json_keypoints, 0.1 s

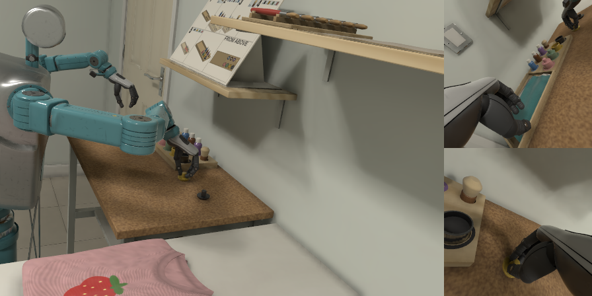R 584 -243 26, 0 0 -100, 82 -57 0, 7, tips 15 35 124, 21 56 125, 4 58 125. L 526 288 122, 15 -9 -98, -85 49 -18, 23, tips 15 -28 124, 21 -65 125, 4 -66 125. Base. Camera 13 -1403 563, 49 81 -32, 87 -47 15
{"right": {"points": [583.6, -243.5, 145.9, 573.0, -235.7, 25.9, 595.2, -251.2, 26.0], "thumb": [15.3, 34.9, 123.7], "index": [21.3, 55.7, 125.1], "middle": [3.8, 58.4, 125.2]}, "left": {"points": [508.2, 298.6, 240.0, 508.1, 298.8, 118.1, 544.9, 277.6, 125.7], "thumb": [15.1, -27.5, 124.5], "index": [21.0, -65.4, 125.4], "middle": [4.0, -65.9, 125.5]}, "base": [0.0, 0.0, 0.000]}

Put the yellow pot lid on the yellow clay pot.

{"right": {"points": [583.5, -243.6, 145.7, 575.9, -237.7, 25.7, 592.3, -249.2, 25.8], "thumb": [16.3, 44.6, 120.9], "index": [21.0, 50.5, 123.3], "middle": [4.7, 54.4, 123.3]}, "left": {"points": [508.2, 298.6, 240.0, 508.1, 298.8, 118.1, 544.8, 277.6, 125.7], "thumb": [15.1, -27.3, 124.7], "index": [21.1, -65.9, 125.3], "middle": [4.3, -66.5, 125.5]}, "base": [-0.1, 0.0, 0.000]}
